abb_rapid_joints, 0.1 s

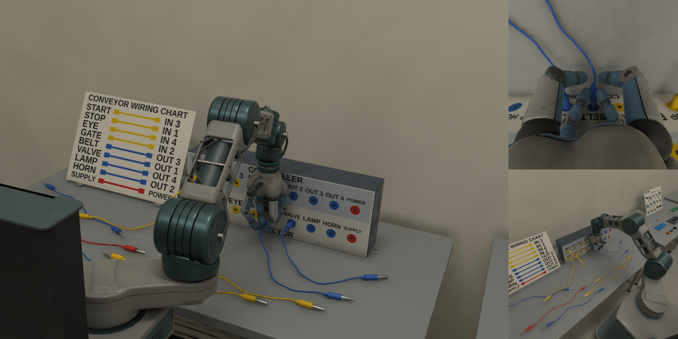R joints 57 -60 46 74 0 61 -40, 628 -118 862, 0 0 -100, 74 67 0, 27, tips 0 -26 158, 26 0 158, 0 19 159, -18 0 159. Torso joints 565. Base. Camera -749 -604 1625, 86 33 -38, 37 -93 5
MoveAbsJ [57.0,-59.5,45.6,74.0,0.1,60.6,-39.7], vmax, fine, tool0;
g_MoveTo 26.6;
Set_thumb [0.0,-26.5,157.5];
Set_index [26.3,0.0,157.6];
Set_middle [0.0,19.1,159.4];
Set_ring [-18.5,0.0,159.2];
Set_torso [564.6];
Set_base [0.0,0.0,0.0];

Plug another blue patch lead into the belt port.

MoveAbsJ [56.3,-58.8,46.2,73.1,0.2,60.8,-39.9], vmax, fine, tool0;
g_MoveTo 11.6;
Set_index [26.7,0.0,157.4];
Set_middle [0.0,5.1,152.7];
Set_ring [-4.5,0.0,152.6];
Set_base [0.1,0.0,0.0];
